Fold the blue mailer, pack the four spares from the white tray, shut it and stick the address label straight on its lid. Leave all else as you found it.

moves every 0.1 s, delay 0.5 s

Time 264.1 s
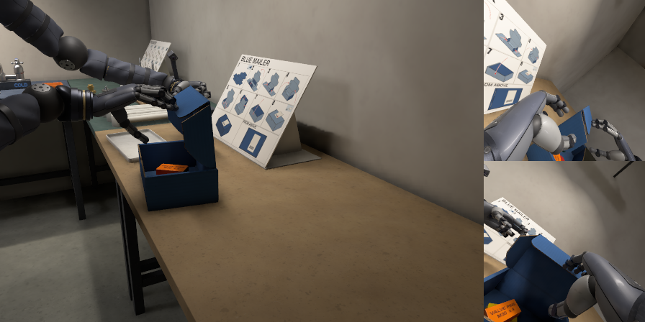C520 R450547446569565531559424526074t515504625i521592626m504594625r487594622l473587610e377544347 L459544500484503401401506516042t515482625i524425625m506425625r490460566l479461560e374519526

R498498472507484493500t500503500i500495500r500496500
R499498473506484493500t500499500i500499500m499500500r501500500l500503500
R503498473506484493500t500509499i500494499m500496500r500501500l500503500
R508499474506483494500t500502500i500499500m500497500r500499500l500499500
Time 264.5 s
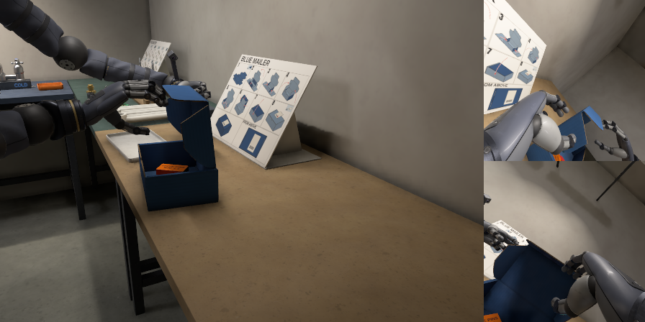C520 R450543436572549550541413527055t515515624i521580625m504590626r487580622l472579609e382536328 L460544500484503401401506516042t515482625i524425625m506425625r490460566l479461560e374519526

R515498475504482497500m500489500
R523498476502481499500m500488500
R529498477501481500500m500488500
R532499479500482500500t501511498i500494499m500500499
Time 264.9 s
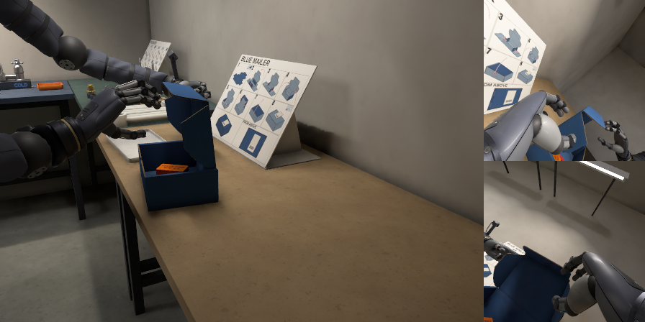C520 R449542425562536569524407526052t515517624i521575625m504592625r488578622l473580609e395520313 L459544500484503401401506516042t515482625i524425625m506425625r490460566l479461560e374519526

R533499480500482500500t502524494i500487498m500499499
R532498480500482502500t500498500i500501500m500497500
R528499483500483505500
R524500489499484509500
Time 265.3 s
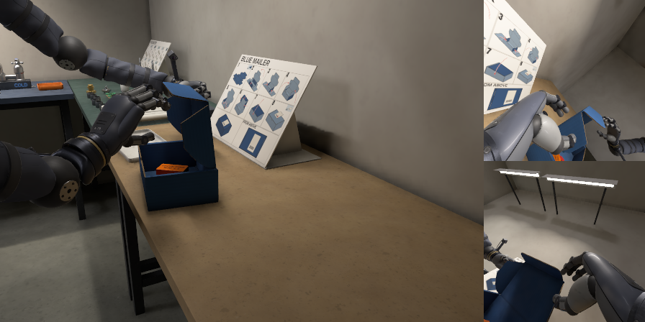C520 R458541415542531585513405528043t515519624i521575625m504579626r487576622l473578609e409507308 L460544500484504401401506516042t515482625i524425625m506425625r490460566l479461560e374519526

R516501497499488513500
R509501502498492516500
R504501505497494518500
R504501506497495518500
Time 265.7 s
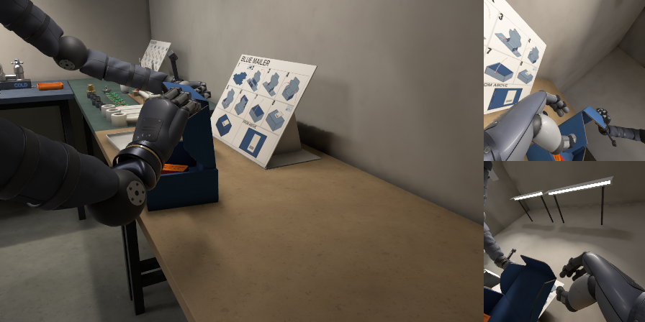C520 R470541407518532593508405531034t516525623i521572625m504576625r487576622l473578609e419502311 L460544500484504401401506516042t515482625i524425625m506425625r490460566l479461560e374519526

R504501506497495517500
R505501506497495517500
R505501505497495517500
R505502505497495518500
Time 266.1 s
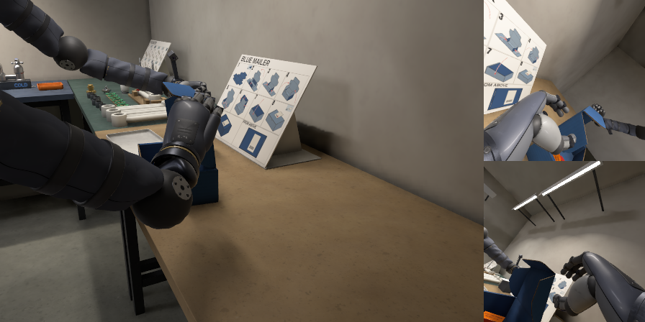C520 R475541407497536593524410536041t515519624i521575625m504575625r487576622l473578609e424502315 L460544500484504401401506516042t515482625i524425625m506425625r490460566l479461560e374519526

R505501506497495518500
R506501506497495517500
R506501506497495517500
R506502506497494517500
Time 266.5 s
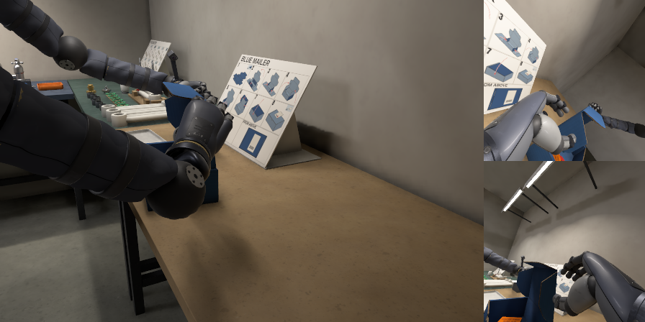C520 R476542410480537591543420542041t515519624i521575625m504575625r487576622l473578609e427501317 L460544500484504401401506516042t515482625i524425625m506425625r490460566l479461560e374519526

R506502506497494517500
R507501506497495517500
R507501506497495517500
R507502506497495518500
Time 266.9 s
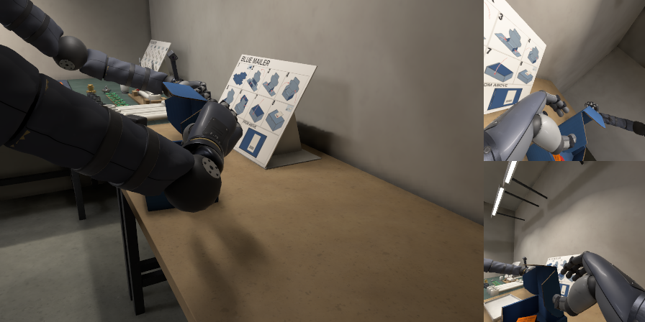C520 R478542412464534587558435549041t515519624i521575625m504575625r487576622l473578609e431500320 L460544500484504401401506516042t515482625i524425625m506425625r490460566l479461560e374519526

R507502507497495518500
R508502507497495517500
R508502507497494517500
R507503506497494517500
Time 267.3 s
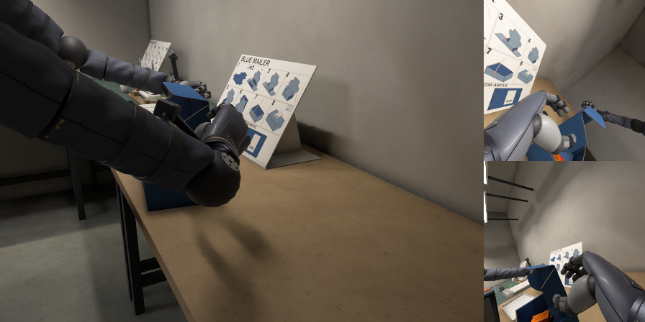C520 R480543414449526582568454557041t515519624i521575625m504575625r487576622l473578609e436500326 L460544500484504401401506516042t515482625i524425625m506425625r490460566l479461560e374519526

R508503506497495517500
R508502506497495516500
R504501504498497510500
R501500502
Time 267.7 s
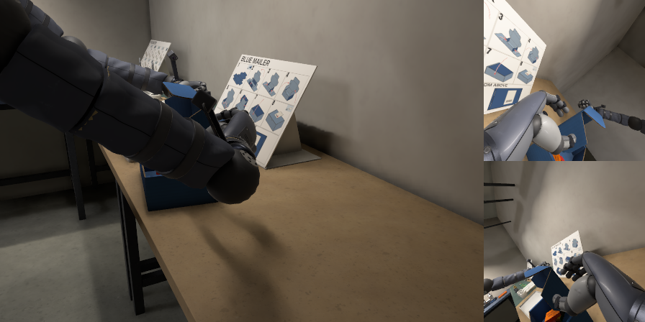C520 R483543417437515576572476564041t515519624i521575625m504575625r487576622l473578609e440500333 L460544500484504401401506516042t515482625i524425625m506425625r490460566l479461560e374519526

hold
hold
hold
R495500513501500499500 L503500486500500499500
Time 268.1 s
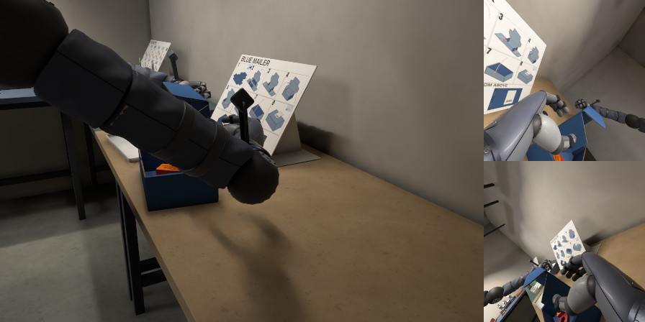C520 R485544419430503571571494570041t515519624i521575625m504575625r487576622l473578609e444502341 L460544500484503401401506516042t515482625i524425625m506425625r490460566l479461560e374519526

R490501526501500498500e503500505 L505501472501500497500
R488501528501499498500 L505501470
R490500522 L504500476e497505497
R491500520 L504500478
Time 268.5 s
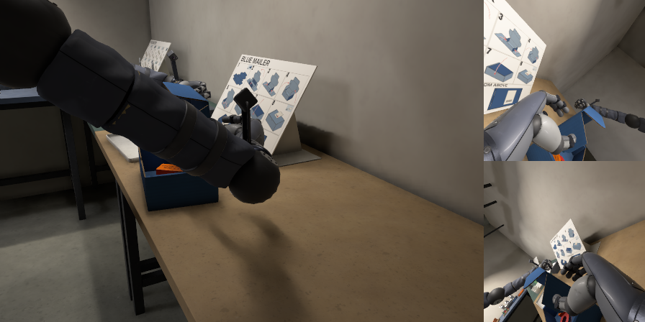C520 R485544419430503571571494570041t515519624i521575625m504575625r487576622l473578609e444502341 L459544500484504401401506516042t515482625i524425625m506425625r490460566l479461560e374519526

R490500518500500499500 L503501480500500499500
R488503511501498493500 L497503484502503494500
R486506503503496488500 L491505489504505489500
R485506499504495485500 L487506493506505486500
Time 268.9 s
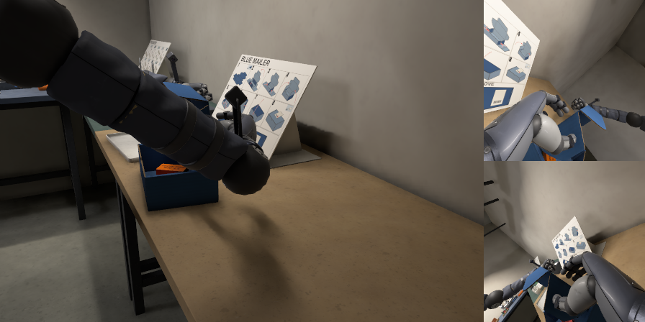C520 R481544430430504571570491570041t515519624i521575625m504575625r487576622l473578609e445502343 L462544489484505401402509516042t515482625i524425625m506425625r490460566l479461560e373523523

R486506497504495483500 L487506494506504484500
R486506497504496483500t499500500 L487506495506504483500t500499500
R486508497503496483500 L487507495506504484500
R488508497503496483500 L488508495507504484500i500501500
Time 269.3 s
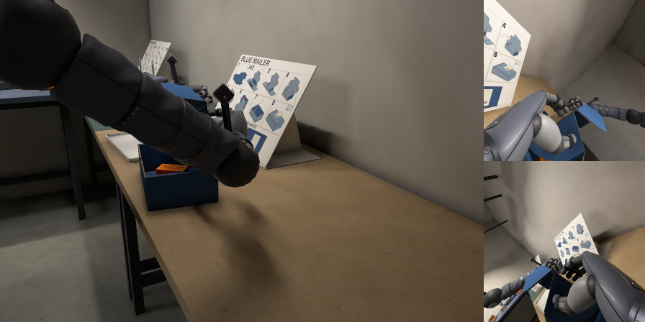C520 R476546434428509569567484572042t515519624i521575625m504575625r487576622l473578609e444503344 L461545482481509402403516520042t515482625i524425625m506425625r490460566l479461560e373524521

R489508498503497483500i500499500 L489509495507503484500
R489509498503497483500 L489509496508504484500i500502500e495501503
R489509497502496483500i500498500 L489509497508504485500e496500504
R491508497500495483500t499500501 L491508498509505486500
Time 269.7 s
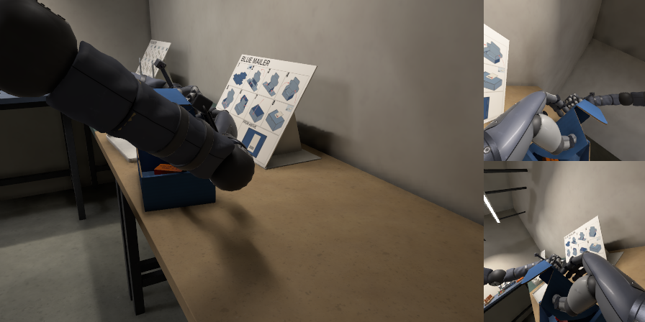C520 R470549433428523565556464575043t515518624i521576625m504575625r487576622l473578609e443505343 L455549480479523405411536528043t515482625i524424625m506425625r490460566l479461560e371526520

R492508497498494484500 L492509498510506488500t499499499
R494507497497493484500 L494507498512507489500i500503500
R495507498495493485500t500501500i500498500 L494506498513507490500
R495506498495492485500i500498500 L494506499513507490500
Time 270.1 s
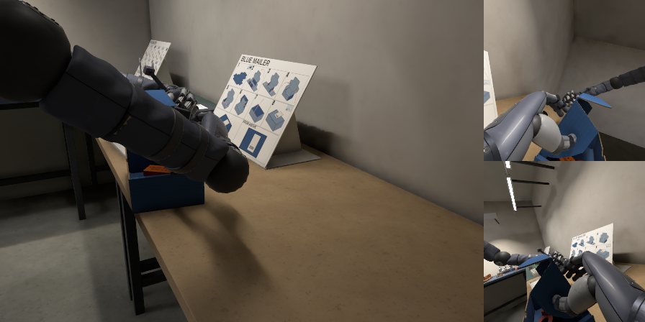C520 R466553432432538563541448575043t515518624i521576625m504575625r487576622l473578609e442505341 L451553478481539410423552538043t515482625i524424625m506425625r490460566l479461560e369527521

R494505498495492485500 L494506499513507491500
R495505499494493484500 L495505499514507491500t500501501
R495505499493494484500 L495505498514507491500
R496505499493495485500 L496506498514506491500
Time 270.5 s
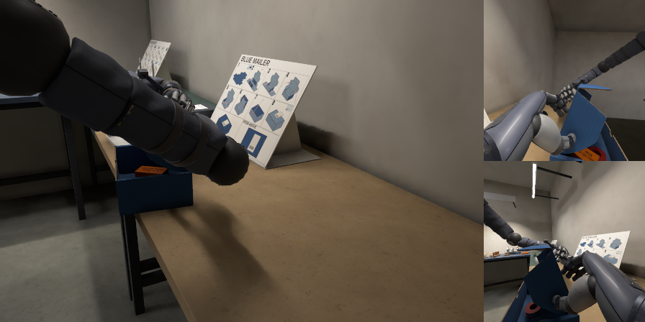C520 R463557430438556555520444581043t514518625i521575625m504575625r487576622l473578609e443502341 L448557478481557420437555554041t515481624i524425626m506425625r490460566l479461560e369525523

R496505499493495486500 L496506498514505492500
R497503499496497491500 L497503499509503495500
Ri501500500 Li500499500
Ri500501500
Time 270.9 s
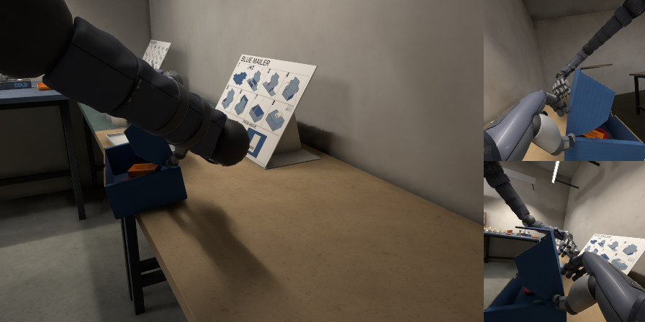C520 R462560429448574543499449586041t514519625i521574625m504575625r487576622l473578609e445498339 L446560478482574435450550571042t514482624i524426626m506425625r490460566l479461560e368523526

hold
Li500499500
hold
R499500501
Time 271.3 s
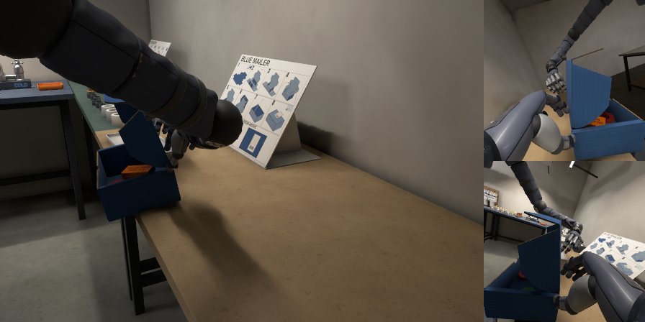C520 R461562429457583536489456589041t514519625i521574625m504575625r487576622l473578609e446494338 L445562478486583447458544579041t514482625i524426626m506425625r490460566l479461560e367522528

R499500501499500500500 L499499499
hold
hold
hold
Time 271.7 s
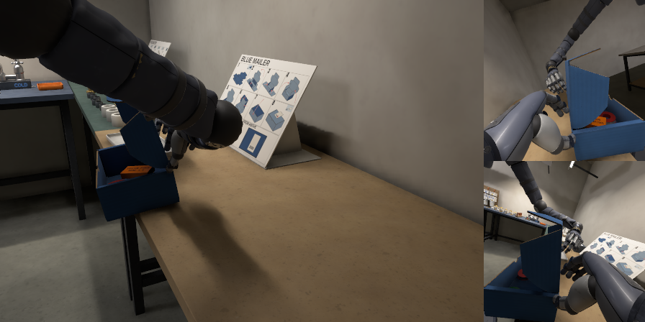C520 R461562429457583536489455589042t514519625i521575625m504575625r487576622l473578609e446494338 L445562478486583446458544579042t514482625i524425626m506425625r490460566l479461560e367522528

R503499500t501495499i500505500m500505500r500504500l500504500 L503500502t501504500i500495500m500496500
R507499500 L506500504
R510499500 L508499505
R510500500t500498500i500501500m500501500 L508499506t500502500e509494501
R510500499 L508499507
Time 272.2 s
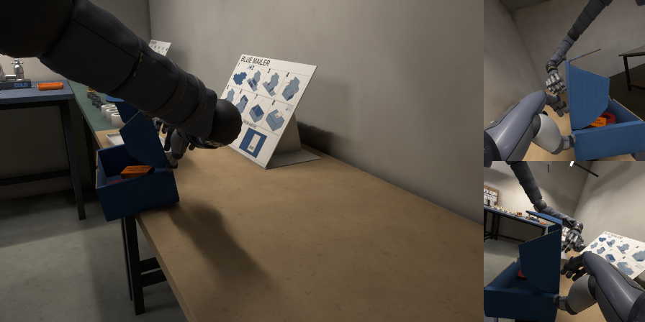C520 R460562429457583535489456589042t514519625i521575625m504575625r487576622l473578609e446494338 L445562478486583446458544579042t514482625i524425626m506425625r490460566l479461560e367522528

R510500498 L507501508500499500500
R509502498501504503500 L505502507497496503500
R507504497502508507500 L503504506494492505500
R504505496503510511500 L501505504492489507500
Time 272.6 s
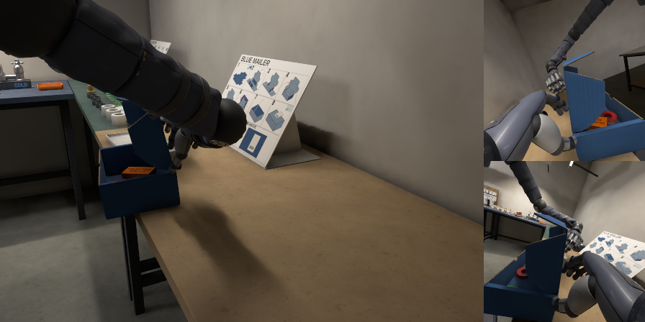C520 R464562429457583535489456589051t515514624i521580625m504580625r487580622l473582610e447494340 L447562479485583446458544579050t515485625i524420626m507421625r490460566l479461560e370521527

R502505496503512512500 L499506503491487508500
R500506497503513513500 L498506503491486509500
R499507496503513513500 L497506503490486509500
R500508496503513513500 L497507503490487508500
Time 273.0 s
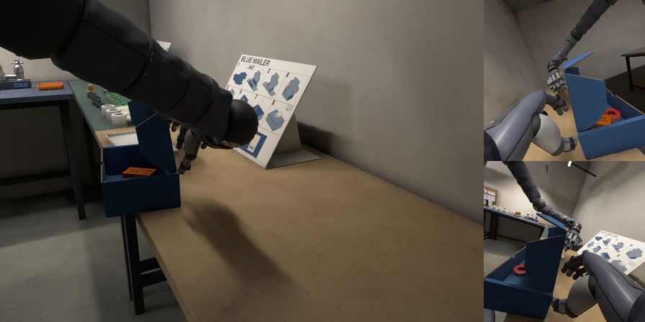C520 R468562428456581538494455589052t515513624i521580625m504580625r487580622l473582610e447496341 L450562483485581443453545576051t515486625i524420626m507421625r490460566l479461560e371521526

R500508496503513513500 L496508503490487508500
R500507496503512512500 L496508503491486509500
R499508496503512512500 L496508503491486509500
R498508496503513513500 L495508502490487508500
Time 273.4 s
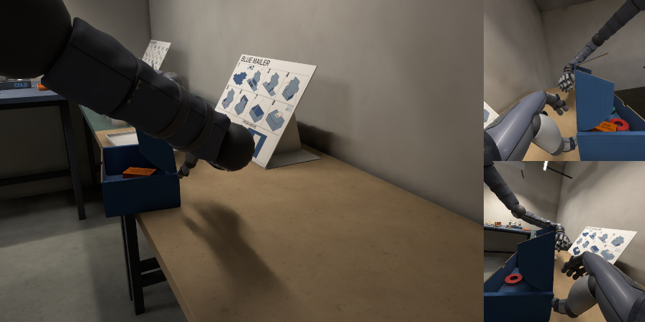C520 R468564427449571550518452586052t515513624i521580625m504580625r487580622l473582610e443501338 L450565483488571430435547559051t515486625i524420626m507421625r490460566l479461560e365525526

R496510495502512512500 L494509501491488507500
R492511497501507507500 L492511497495492505500
R489511499501503503500 L491511494498497502500
R493507501 L494508495
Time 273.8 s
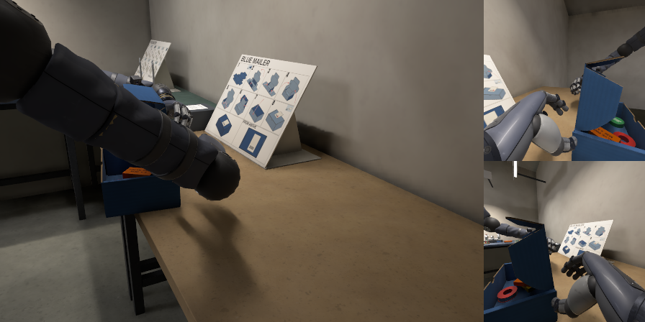C520 R468567426448558562542454579052t515513624i521580625m504580625r487580622l473582610e439506335 L448567484495559419419545537051t515486625i524420626m507421625r490460566l479461560e357529524

hold
R500500500 L500500500500500500500
hold
hold
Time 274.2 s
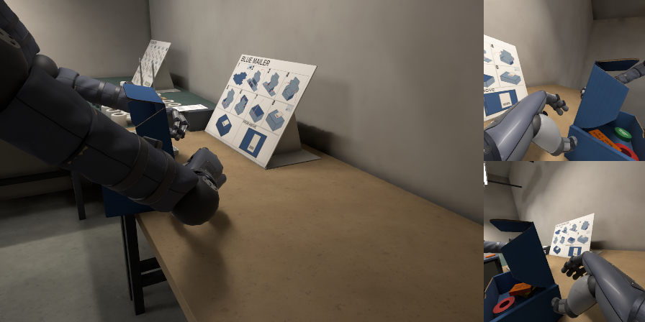C520 R466571425449549570558460570052t515513624i521580625m504580625r487580622l473582610e434509333 L446571484503550413411540520051t515486625i524420626m507421625r490460566l479461560e351533522

hold
R499500504 L501500498
R498500508 L501500496e501499501
R497499510 L502500494e501499501
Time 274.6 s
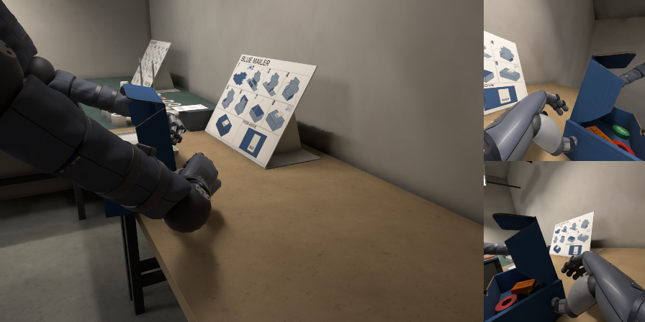C520 R465572425449549571559459570052t515513624i521580625m504580625r487580622l473582610e434510333 L445572483503550413411540520051t515486625i524420626m507421625r490460566l479461560e350533522

R497499508499499499500 L502500495
R498499505 L501499496499499500500
R500500502500500500500 L501499498
R507500503 L507500502
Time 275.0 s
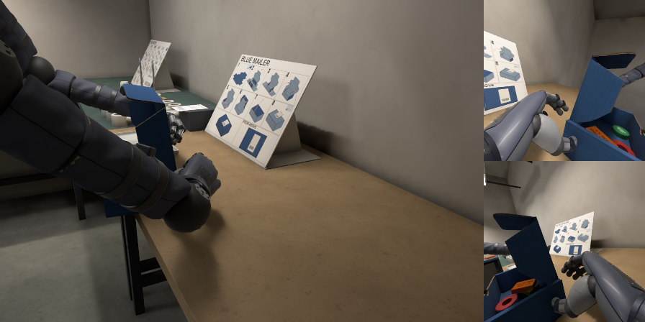C520 R464572426449549571559459570052t515513624i521580625m504580625r487580622l473582610e434510333 L445572482503550413411540520051t515486625i524420626m507421625r490460566l479461560e351533522

R514500506t500502500 L515500504
R518500507 L519500506t501498500
R519501507 L519500506t501497500
R518500507t501503500 L519500506t501496499
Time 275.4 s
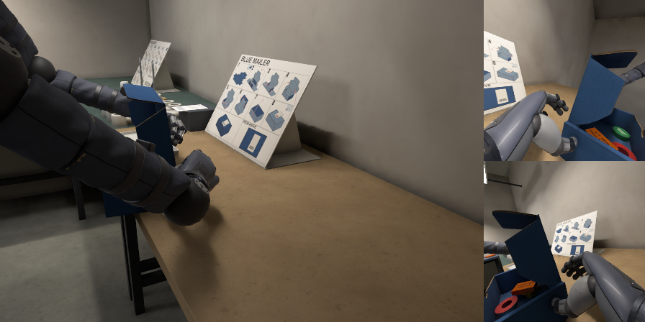C520 R464572428449550570558460571052t515513624i521580625m504580625r487580622l473582610e435510334 L446572481503549413411540519052t514487625i524420626m507421625r490460566l479461560e351533522

R518499507t501504500 L518500505
R518500507 L518500505
R518500507 L518500505t501497500
R518500507t502504500 L519500506t501496500
